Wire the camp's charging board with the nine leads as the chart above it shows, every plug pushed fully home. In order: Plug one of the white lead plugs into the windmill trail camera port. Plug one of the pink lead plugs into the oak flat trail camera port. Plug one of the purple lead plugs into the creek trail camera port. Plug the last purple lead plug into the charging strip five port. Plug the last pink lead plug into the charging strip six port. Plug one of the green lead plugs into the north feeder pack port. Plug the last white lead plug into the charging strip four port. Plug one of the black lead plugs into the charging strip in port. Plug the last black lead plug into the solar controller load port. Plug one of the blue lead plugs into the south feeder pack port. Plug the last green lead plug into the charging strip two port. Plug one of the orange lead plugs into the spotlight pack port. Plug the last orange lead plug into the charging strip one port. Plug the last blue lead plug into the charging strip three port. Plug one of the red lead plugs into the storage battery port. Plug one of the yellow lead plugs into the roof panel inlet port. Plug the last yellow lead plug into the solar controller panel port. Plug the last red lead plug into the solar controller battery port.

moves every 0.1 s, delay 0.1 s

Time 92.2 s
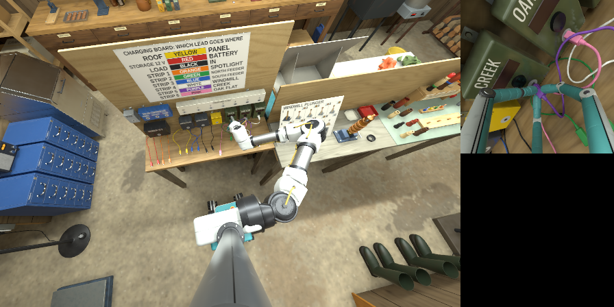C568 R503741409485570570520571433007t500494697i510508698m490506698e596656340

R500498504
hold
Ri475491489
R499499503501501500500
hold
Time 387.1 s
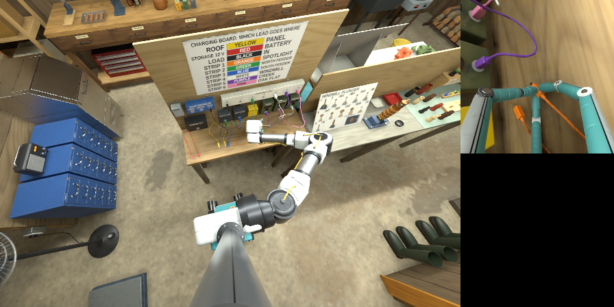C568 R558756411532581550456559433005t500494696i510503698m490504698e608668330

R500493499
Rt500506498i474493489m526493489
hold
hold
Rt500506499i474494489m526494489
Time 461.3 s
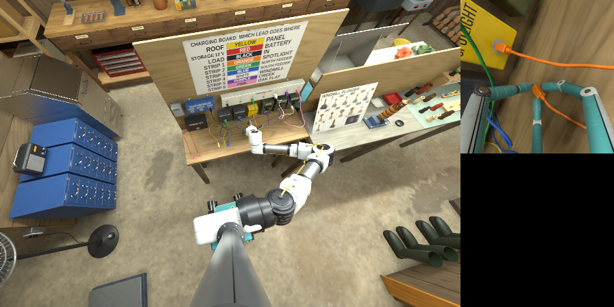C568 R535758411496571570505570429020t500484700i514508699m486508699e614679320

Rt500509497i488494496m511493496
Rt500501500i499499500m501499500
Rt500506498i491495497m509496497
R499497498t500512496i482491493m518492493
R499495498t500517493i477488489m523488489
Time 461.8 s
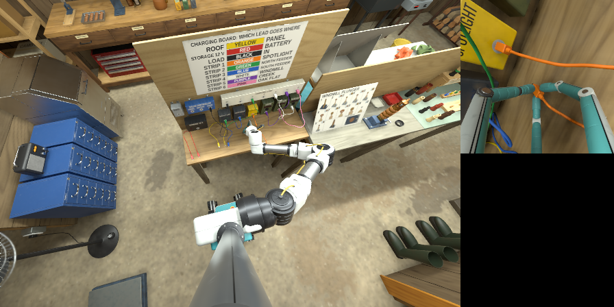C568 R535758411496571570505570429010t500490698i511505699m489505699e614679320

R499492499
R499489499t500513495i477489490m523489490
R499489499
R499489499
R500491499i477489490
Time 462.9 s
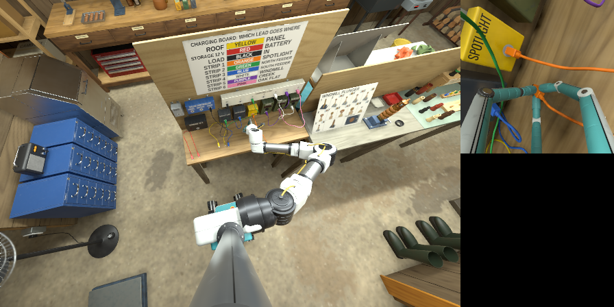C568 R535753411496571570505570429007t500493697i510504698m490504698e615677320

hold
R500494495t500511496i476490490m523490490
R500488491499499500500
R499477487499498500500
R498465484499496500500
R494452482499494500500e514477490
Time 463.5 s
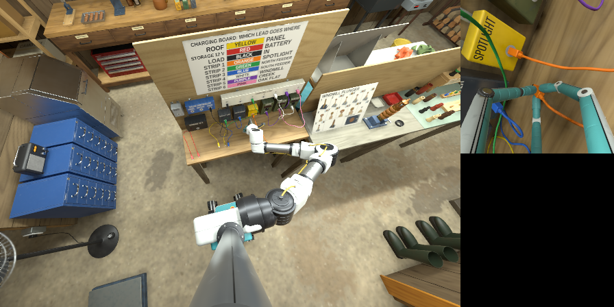C568 R535750409496571570505570429007t500492697i510505698m490504698e616676319

R492441483499493500500e514474490
R487435486501493500500i476490489m524491490e513472492
R484433491503493501500e509477494
R482435496506493501500e505481497
R480438501508493502500
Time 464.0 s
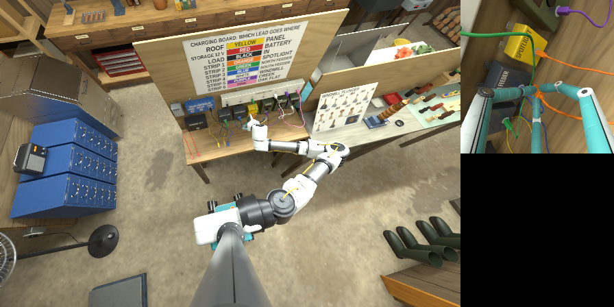C568 R531729404489571570511570430007t500493697i510505698m490505698e621667316

R480444506511494502500
R480450510514495503500
R482460512515497503500i475491489
R484469513515498503500
R488479511513499503500
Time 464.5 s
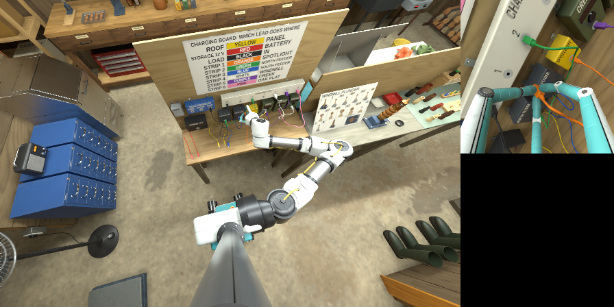C568 R524706407481560578514580442007t500493697i510505698m490505698e621663317

R491487509510499502500
R495493505507500502500
R497496502504500501500m525491490
hold
R498498499
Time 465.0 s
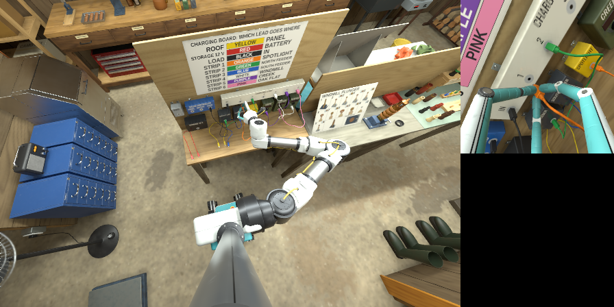C568 R520700412479548585512588453007t500493697i510505698m490505698e620665318

hold
hold
Rt500510497i475491489m526491489
hold
hold
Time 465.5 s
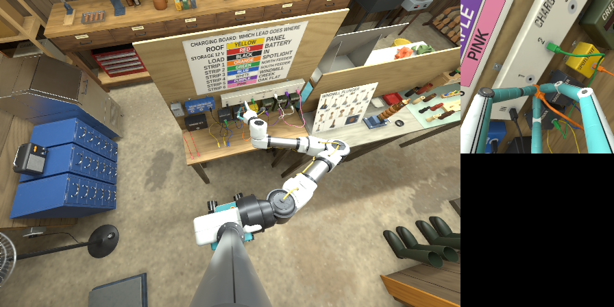C568 R520700412479548585512588453007t500493697i510505698m490505698e619665318

R499499503
R498499508
R498499512
R497499512i474492489m526492489
R497499509
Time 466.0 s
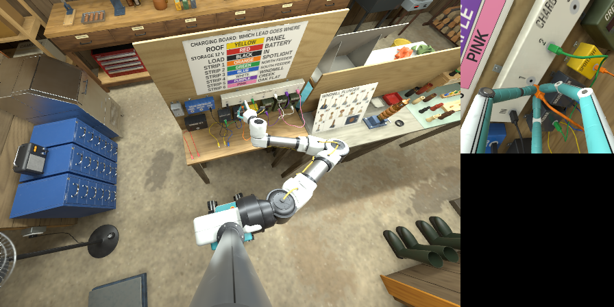C568 R520700415479548585512588453007t500493697i510505698m490505698e618665319

R497500506501501501500
R497500504
R497501503
R497501501500500500500
R498500500
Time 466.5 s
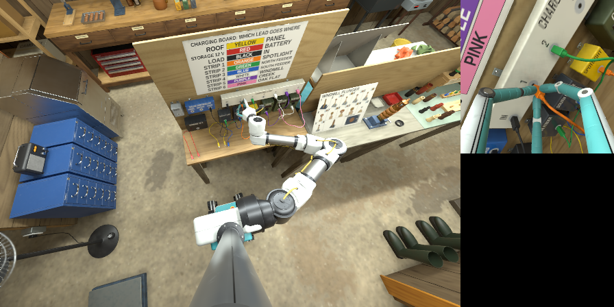C568 R519701417479547586511588454007t500493697i509506698m490505698e617666321

R498499500
hold
hold
R499499499t500508497
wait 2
R499499500t500511496i470490486m530490486
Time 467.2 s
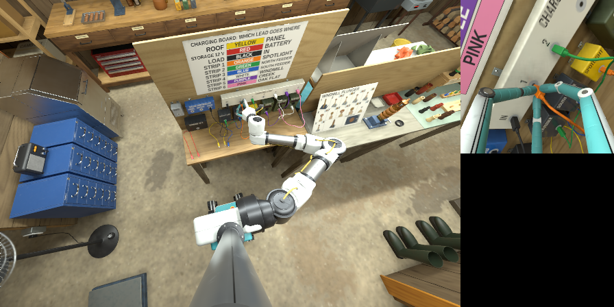C568 R519701418479548586511588454007t500493697i509506698m490506698e617666321

R499498502t500513495i468488484m532488484
R499498503i467488484m533488484
R498498504i467488483
R498498504
R498498505i468488484m532489485
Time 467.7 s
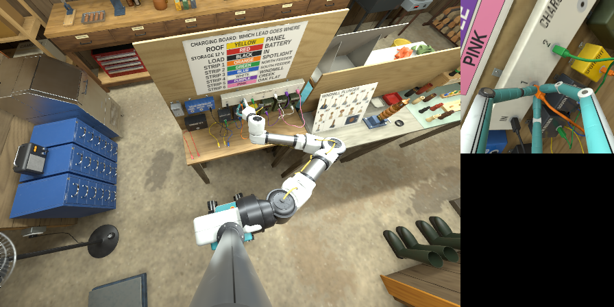C568 R519701419479548585511588454006t500494697i509506698m490506698e617666322

R498498505
R498498506
R498499506
R498499507
R498499508
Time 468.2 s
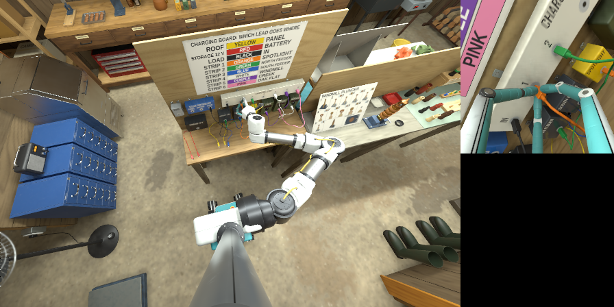C568 R518701420479548585511588453006t500495696i509507698m490507698e616666323

R497498508t500509497i468487484
hold
hold
R498499506
Ri467487484
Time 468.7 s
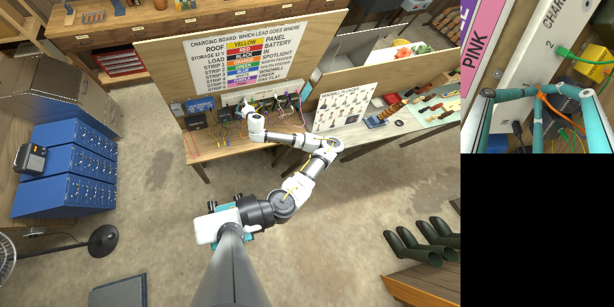C568 R518701421479548585511588453007t500496696i509508698m490508698e615666323

Rm532487484
Rt500508497
Rt500506498i475490489m525490489
R499499502t500502499i491496497m509496497
R499499500t500499500i501500500m500500501
R500499499i501500500m499500500
R500499498t500498500i501501500m499501500
Rt500497500i501501500m499501500
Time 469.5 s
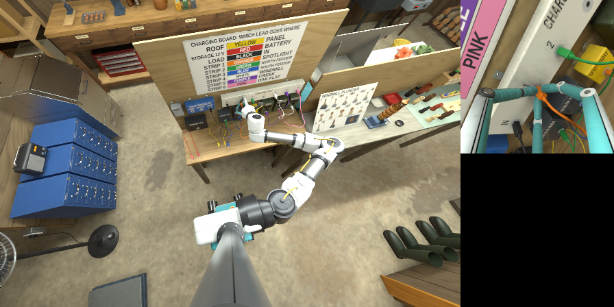C568 R518701421479548585511588454010t500495696i511508698m488508699e616666323

R500499496t500495500i503503500m497503500
R500495494i503502500
R501491490499500500500i501501500
R501483481496502501500t500495501i501499500m499499500
R501477471490504504500t500494502
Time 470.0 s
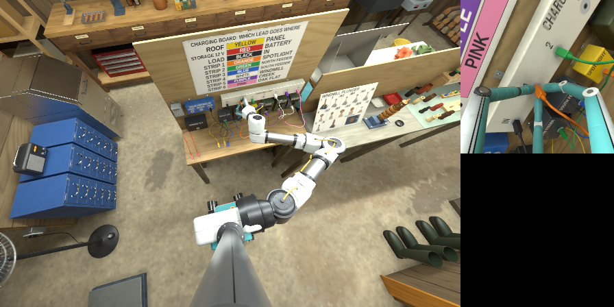C568 R519699418479549585510587452019t500488696i514510698m484511699e617665321

R499472459480508507500t500493503i502499501m499499501
R497473448471513510500e499469505
R492481438463519513500e491467513
R487492433459525514500t500499500i501500500
R483507431459531515500
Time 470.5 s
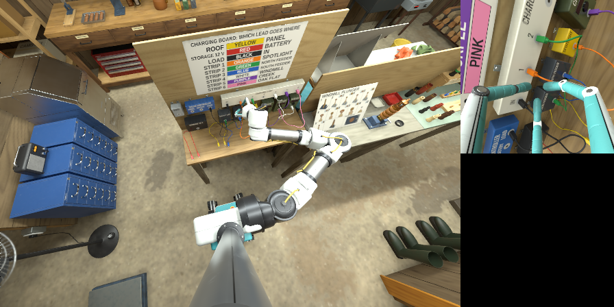C568 R518692401483571569490568427025t500482699i516510699m483510700e616657323

R481520433461535514500
R480533438466538513500
R479542444471540511500
R479551453477541510500e480515516
R479557461483540510500e485522511
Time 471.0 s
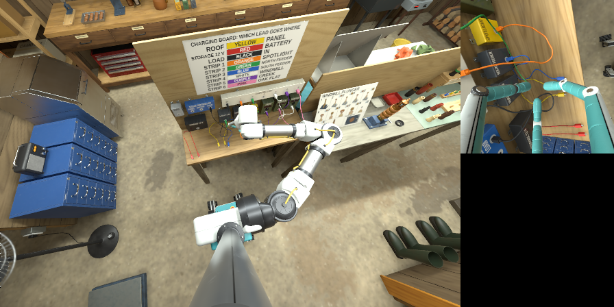C568 R512704374492594534442524422026t500481699i517510699m483510700e607653332

R480563469489539510500
R480567476493538510500
R481567482496536510500
R482564488498533509500
R484559495500527508500
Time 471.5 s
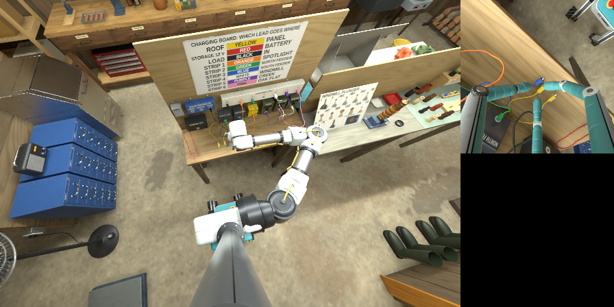C568 R504731363494597525408504461026t500481699i517510699m483510700e600665337

R485553501501521507500
R488545507501515505500
R489536510502511504500e494519498
R492526509502507502500
R494518507502504502500
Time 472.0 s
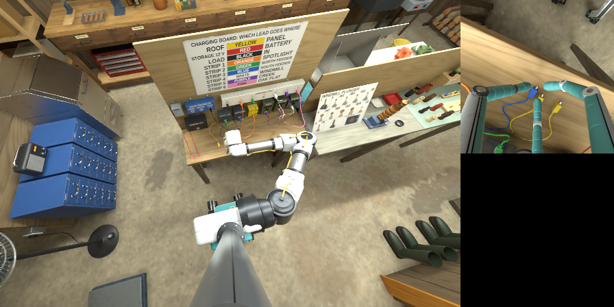C568 R499750365493596527401497486026t500481699i517510699m483510700e595679337

hold
hold
R499501500
hold
hold
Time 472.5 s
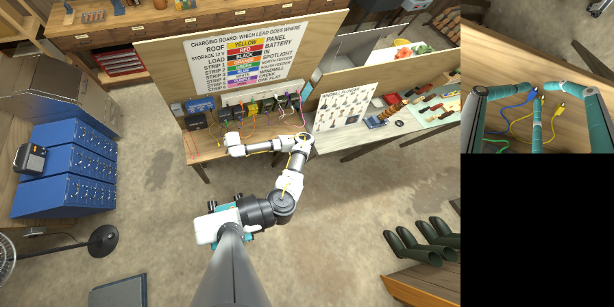C568 R498754367493596528401496489026t500481699i517510699m483510700e594681336

hold
R497499507499500499500
R495500515498499499500
R492501522
R492504522
R494507516
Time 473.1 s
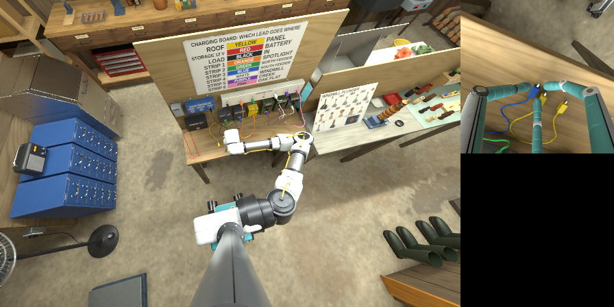C568 R497755371493596527401497488026t500481699i517510699m483510700e591681338

R497510508
R499509502
R499506500
hold
hold
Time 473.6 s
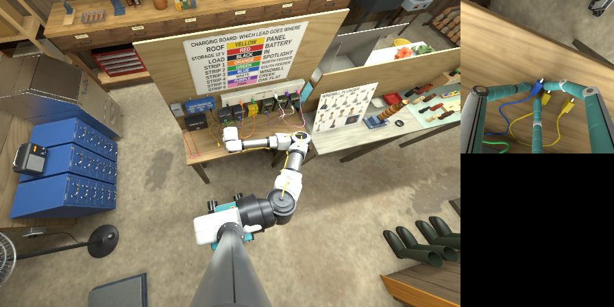C568 R496758375493596526401497488026t500481699i517510699m483510700e590682338

hold
Rt500502500i498499500m503498500
Rt500504500i496498500m505497500
Rt500504500
Rt500504500i496498500m505497500
Rt500499500i496497500m505497500
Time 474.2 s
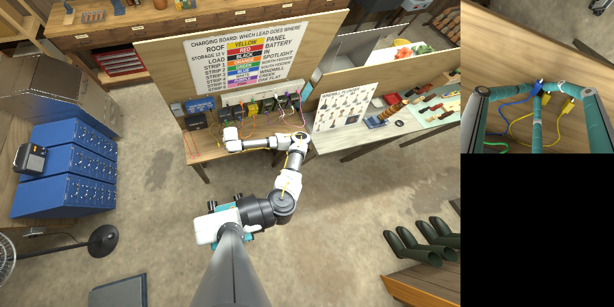C568 R496758375493596527401496488019t500484699i514508699m487508700e590682338

Rt500501500i500499500m501499499
Rt500506498i495496498m507495497
Rt500511497i490494496m511493495
Rt500512496i488493495m512492495
R500498498
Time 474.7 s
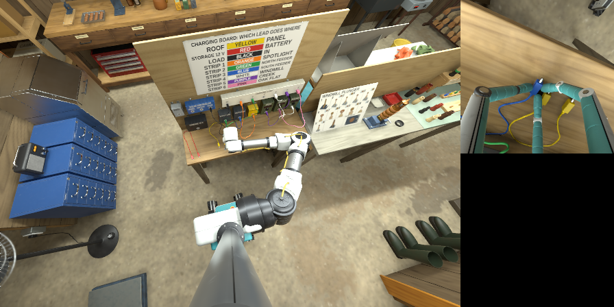C568 R496758375493596527401496488010t500485699i508507698m494506698e590682338

R500496497
R500493494
R501491491
R502489487
R503489484
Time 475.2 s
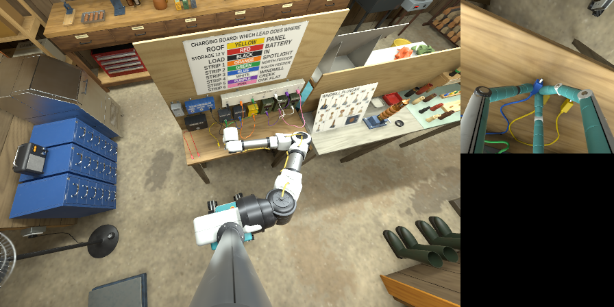C568 R496757374493596527401496488008t500485699i506507698m495506698e591682338

R503492486
hold
hold
hold
hold
